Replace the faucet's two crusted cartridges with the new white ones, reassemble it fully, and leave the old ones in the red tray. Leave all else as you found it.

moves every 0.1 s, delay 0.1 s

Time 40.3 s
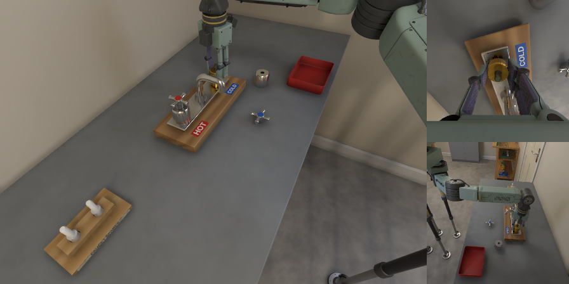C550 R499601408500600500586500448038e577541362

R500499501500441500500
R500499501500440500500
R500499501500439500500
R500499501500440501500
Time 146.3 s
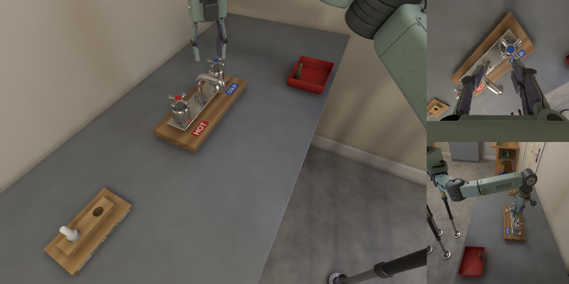C550 R492580394500600500596500529055e574540362

R475499455500501500500
R475501455
R476504457
R477507460
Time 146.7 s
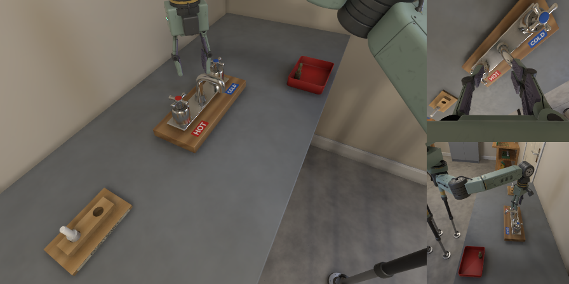C550 R482580375500600501596500528055e569539360

R482509468
R488511478
R493509488
R497505496
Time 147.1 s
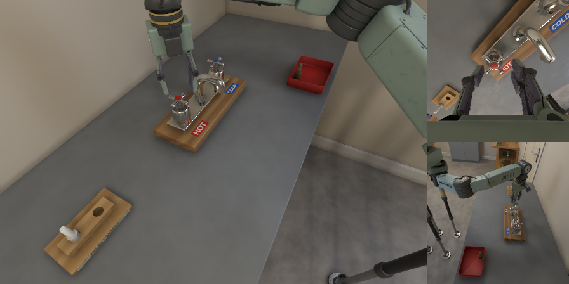C550 R476584365500600501596500528055e564540360

hold
hold
hold
R500506501500501500500
R499512501
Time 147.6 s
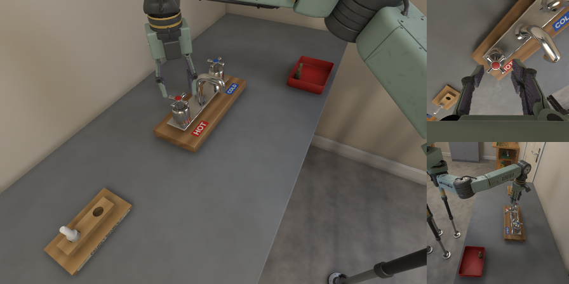C550 R476585364500600500596500528055e564540360

R499517500499501500500
R500519500
R501515500500501500500
R500509500
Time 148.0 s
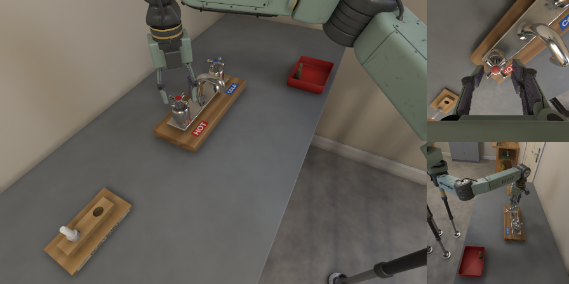C550 R475592365500600500596500527055e565544361

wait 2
R500500500
hold
R500500500500500500470
hold
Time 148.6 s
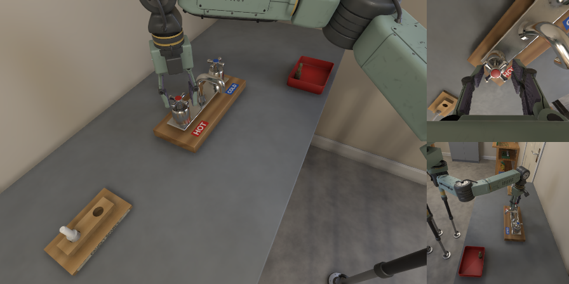C550 R475593364500600500596500526055e565544361

hold
hold
hold
hold
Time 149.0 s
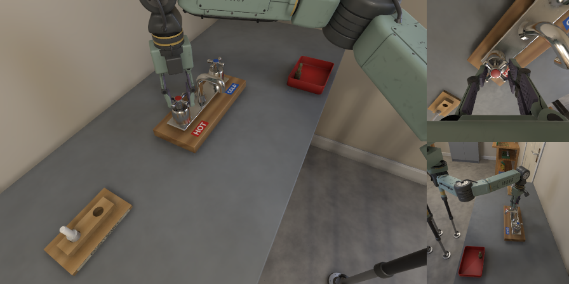C550 R475593364500600500596500527038e565544361

R500500501500500500500
hold
hold
hold
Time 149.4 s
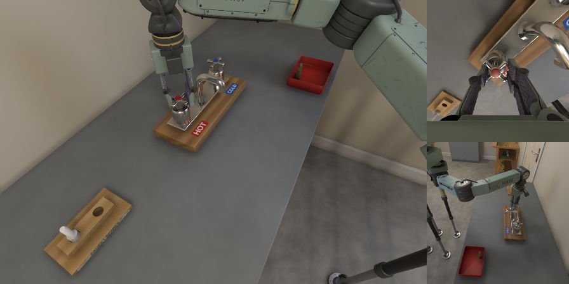C550 R476593364500600500596500527037e565544361

R500498500
R500487500
R500475500
R500479500
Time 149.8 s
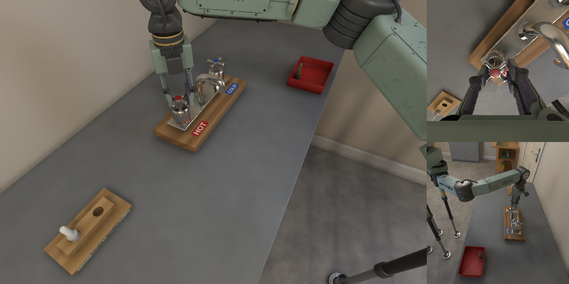C550 R476590365500600500596500527036e565542360

R499492500
hold
R500500500
R501499498
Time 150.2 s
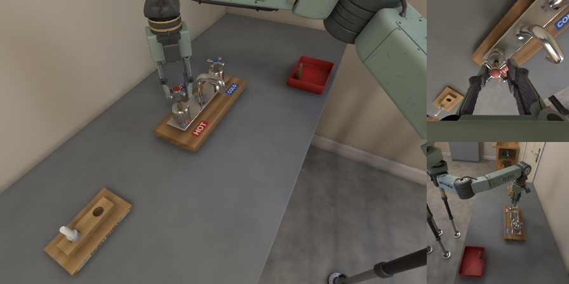C550 R475586365500600500596500527036e564541360

R502498489
R504498478
R506504465
R507513456
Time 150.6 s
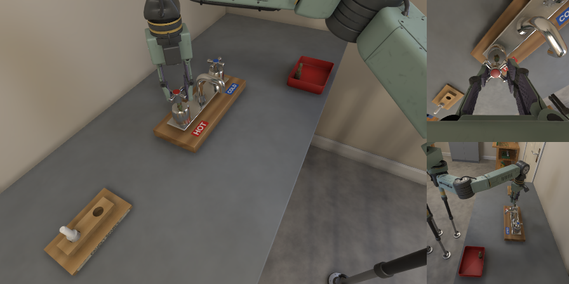C550 R477586358500600500596500527036e566540360

R507521453e502510503
R507526453
R506531458
R506534463
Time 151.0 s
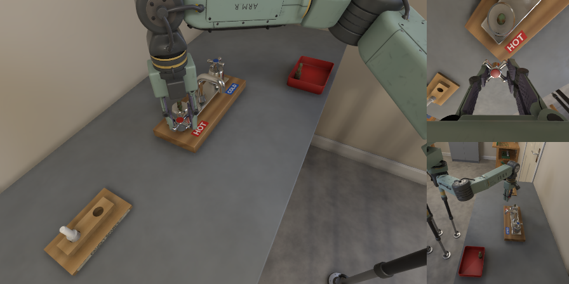C550 R480595339500600501596500527036e566544361

R505537472
R503536482
R501529492
R500522498
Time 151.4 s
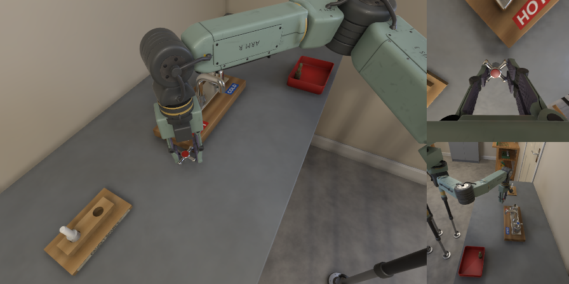C550 R481610328500600500596500527036e565550362

R500514500
R500507500
R500502500
hold
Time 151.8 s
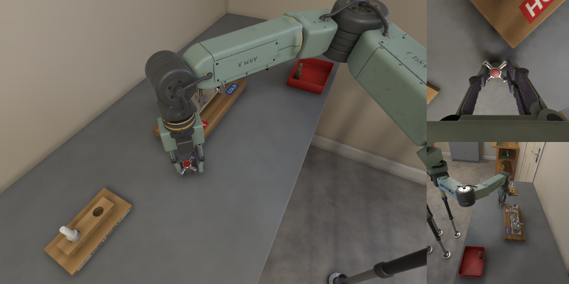C550 R481615328500600500596500527036e565552362

hold
R500501500500500500530
hold
hold
R500500501
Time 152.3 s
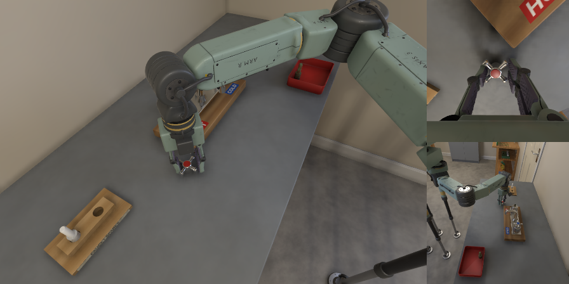C550 R481615328500600500596500527048e565552362

hold
hold
hold
hold
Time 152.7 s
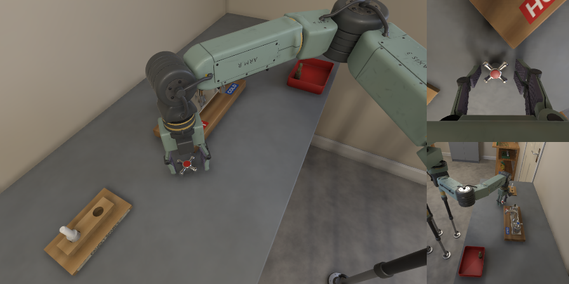C550 R481615328500600500596500527067e565552362

R500498500
R500494500
R500488500
R500483500
R500476503500506500500
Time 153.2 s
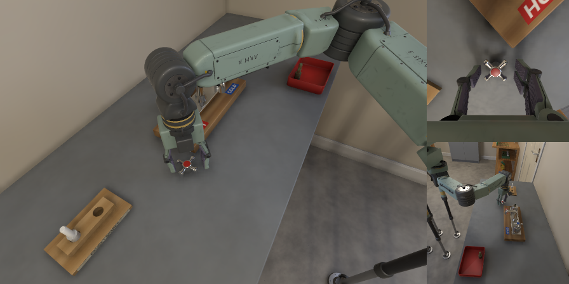C550 R481612328500600500596500527067e565550362

R498468508500516500500
R496464519500524500500
R494465531500528500500
R493469541500530499500e502487497
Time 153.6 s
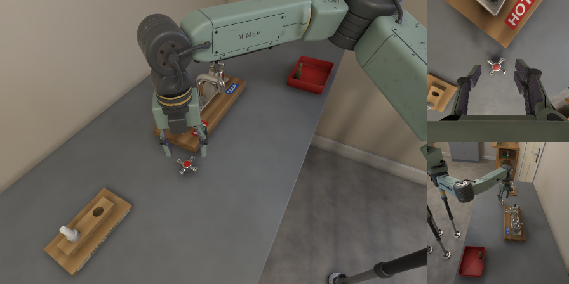C550 R480599334499600500600501502067e567542361

R491474547500530499500
R490480548500529500500
R491486545501528500500
R493492540501527500500
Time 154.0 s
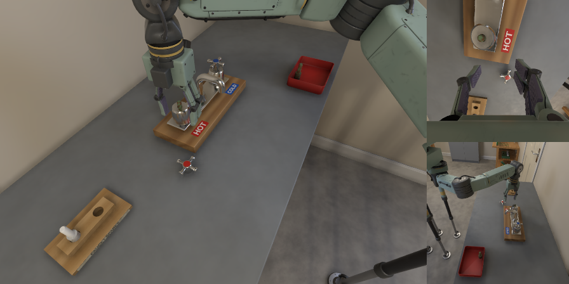C550 R476588353500600499591500459067e565538359

R494499530501523500500
R496502518501516500500
R498502508
hold
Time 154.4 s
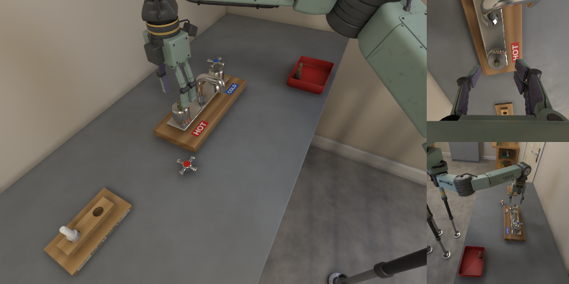C550 R474587364501600499576499435067e563537359

R500500500
R500500499500500501500
hold
hold
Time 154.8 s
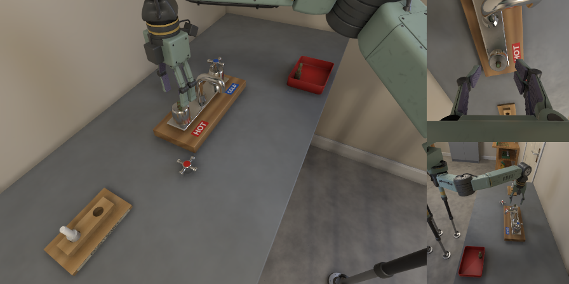C550 R474588364500600500576500435067e564537359

R500507500
R500514500
R500521500
R500524500
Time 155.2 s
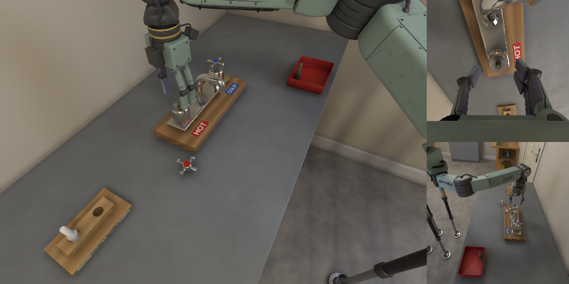C550 R474591364500600500576500435067e564540359

R500526500
R500523500
R500517500
R500510500
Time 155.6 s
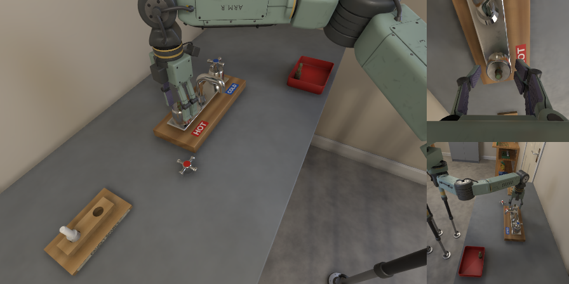C550 R474601364500600500576500435067e565544361

R500504500
hold
hold
R500500500500500500478
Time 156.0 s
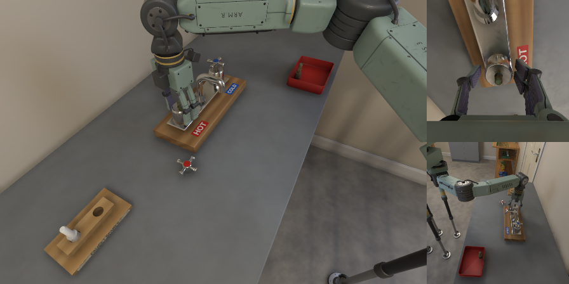C550 R474603364500600500576500435067e565544361

hold
hold
hold
hold
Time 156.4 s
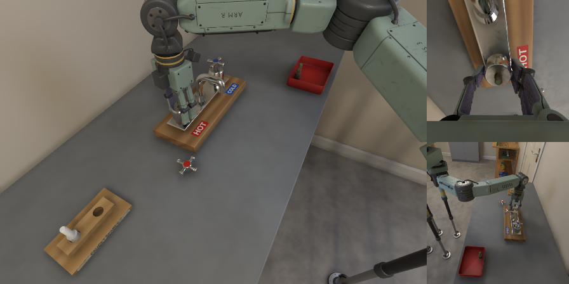C550 R474603364500600500576500435051e565544361

hold
R500500500500500500492
hold
R500499500
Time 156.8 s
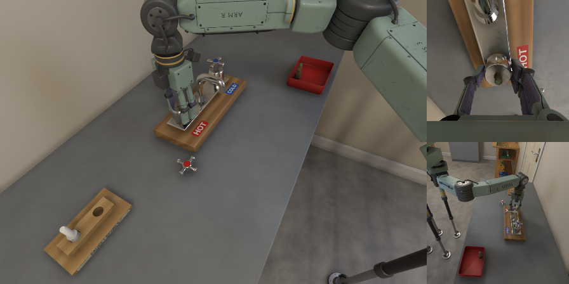C550 R474603364500600500576500435050e565544361

R500493500
R500485500
R500476500
R500469500
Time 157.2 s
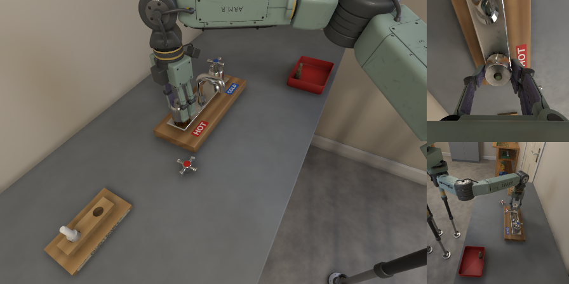C550 R474598364500600500576500435050e565542360

R500465500
R502466499
R512476493
R524487487e523494504
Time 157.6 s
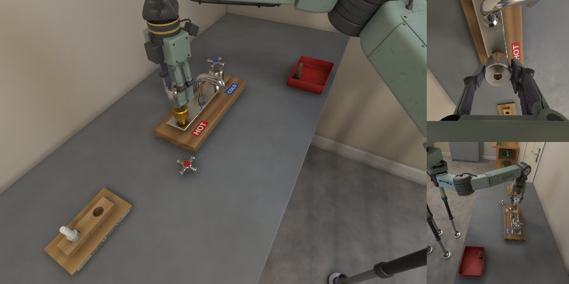C550 R476585363500600500576500435050e566535358

R535502481
R539514478
R539523478499500499500
R538527479
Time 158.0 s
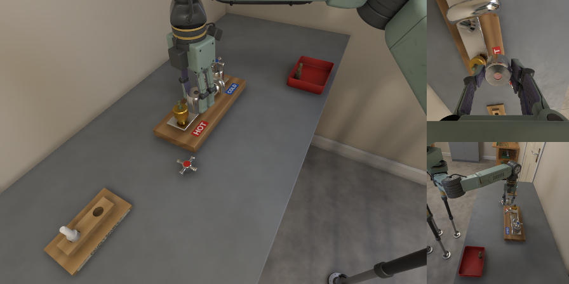C550 R491589355499600501576501435050e581536361

R536533480
R532536482
R523537487
R515535492
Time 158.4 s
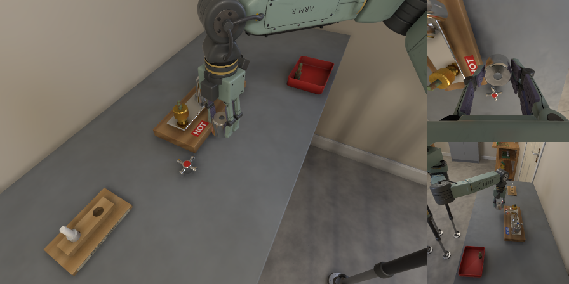C550 R504603347500600500576500435050e593541363

R506528497e505517504
R502523499
R500514500
R500507500
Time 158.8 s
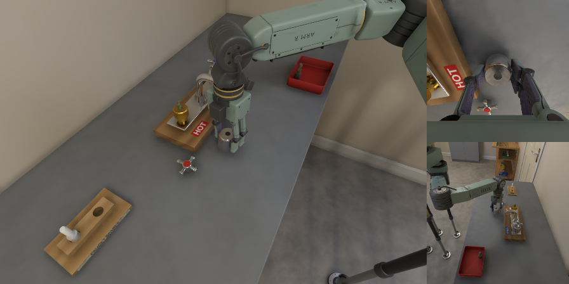C550 R506613347500600500576500435050e594546364

R500502500
hold
hold
R500501500500500500516
hold
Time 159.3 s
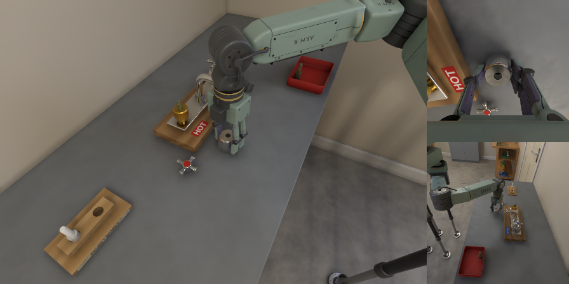C550 R506614347500600500576500435050e595546364

hold
hold
hold
hold
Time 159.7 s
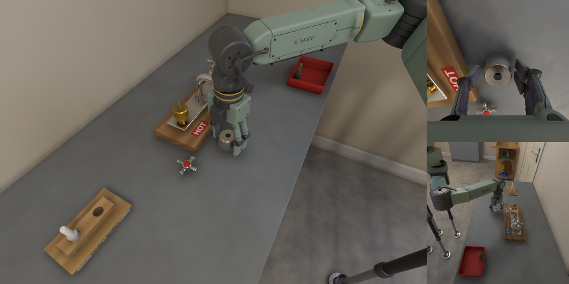C550 R506614347500600500576500435066e595547364

R500497500
R500492500
R500484500
R500477500
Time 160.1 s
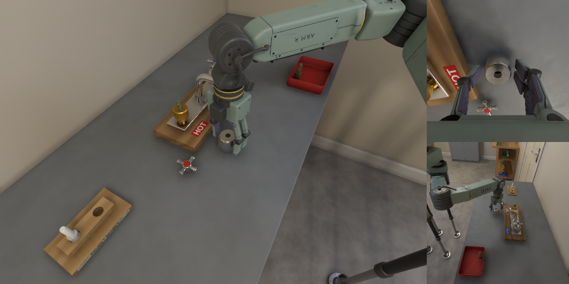C550 R506610347500600500576500435066e595545364

R497471502500502500500
R491466505500505500500
R482467510500507499500
R471470516500508499500
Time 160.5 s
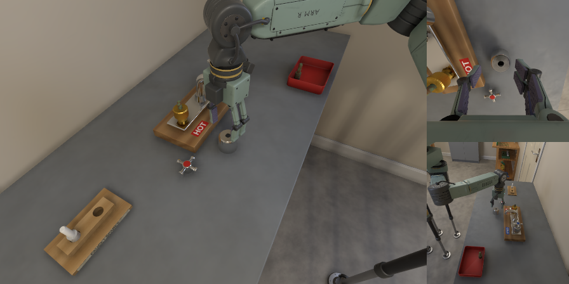C550 R502597349500600500571500430066e591538362

R463475520500508500500
R459479522500508501500
R458485523501508500500
R460491522501508500500
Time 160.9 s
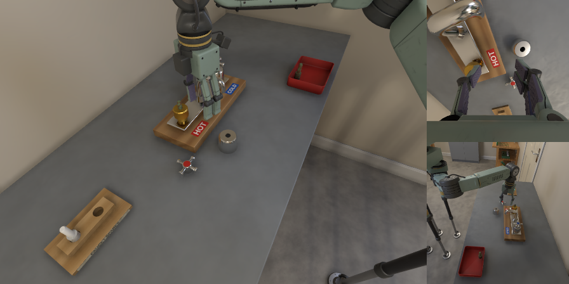C550 R486588358500600499563499422066e576534360

R465496520501507500500
R475501515501506501500
R485503509501505501500
R493502505
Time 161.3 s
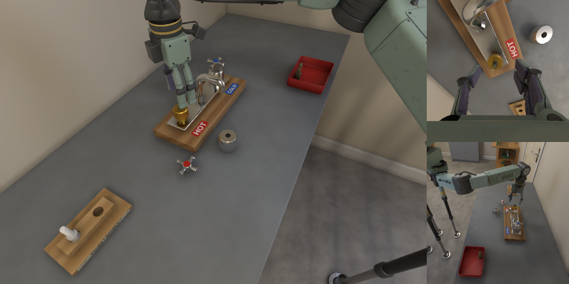C550 R475587364500600500555499417066e564535358

hold
hold
hold
R501510499500500500487e502508503
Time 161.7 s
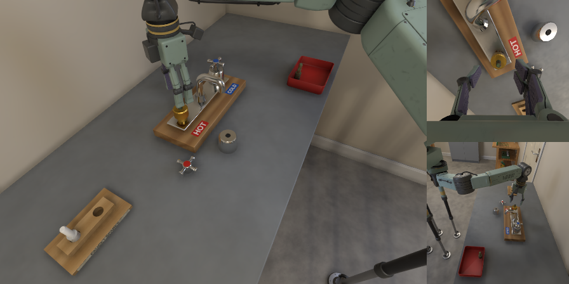C550 R474588364500600500555500416066e564535358

R501521499
R500530500
R500531500
R500524500
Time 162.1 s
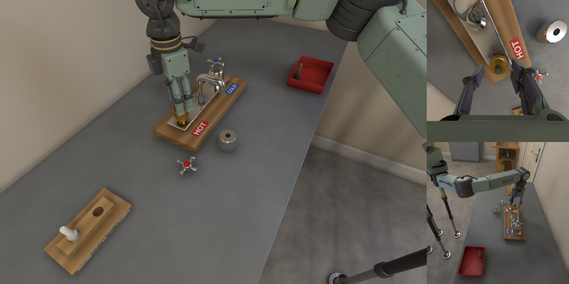C550 R474598364500600500555500416053e564541360

R500515501
R500506500
hold
hold
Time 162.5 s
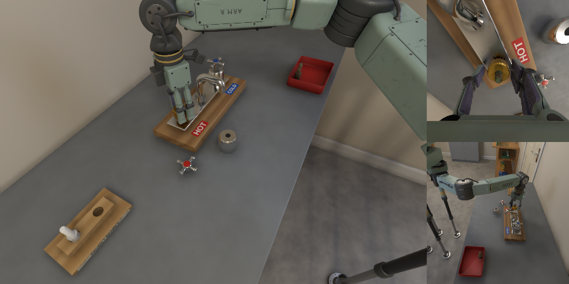C550 R474602364500600500555500416053e564543360

R500500500
R500500500500500500476
hold
hold
hold
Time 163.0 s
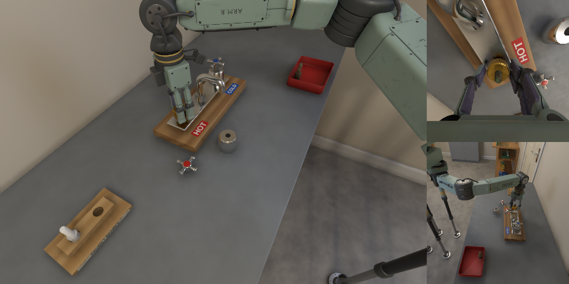C550 R474602364500600500555500416042e564542360

hold
hold
hold
hold
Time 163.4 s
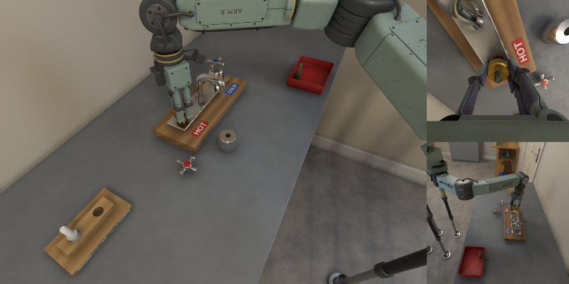C550 R474602364500600500555500416039e564542360

R500500500500496500500
R500500500500476500500
R500500500500454500500
R500500500500442500500
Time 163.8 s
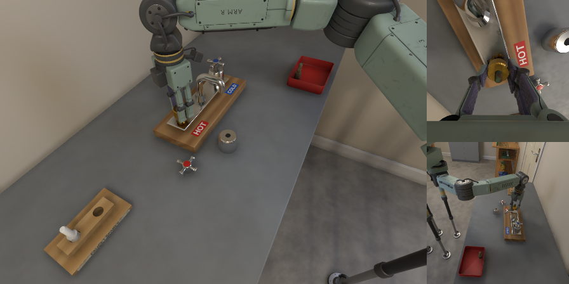C550 R474602364500600500579500439038e564544361

R500500500500440500500
R500500500500439500500
R500500500500441500500
R500500500500441500500
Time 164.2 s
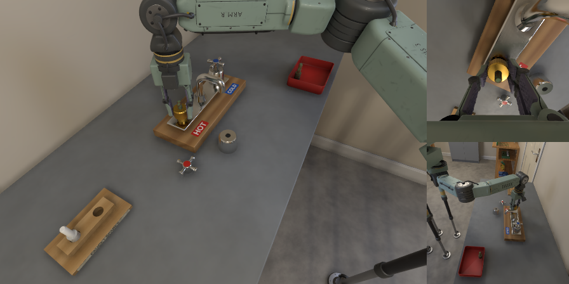C550 R474602364500600500598500520038e564546361

R500500500500439500500
R500500500500439500500
R500500501500441500500
R500499500500441500500
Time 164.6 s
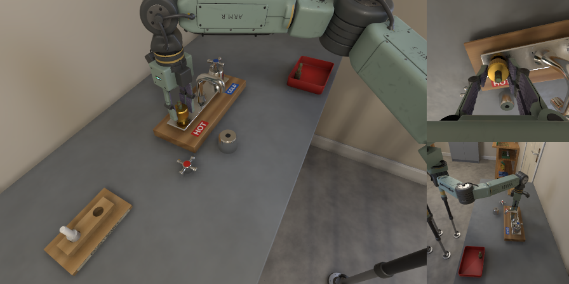C550 R475602364500600500548500588038e564549362

R500499500500440500500
R500499500500440500500e498508501
R500499500500439500500
R500499500500439500500
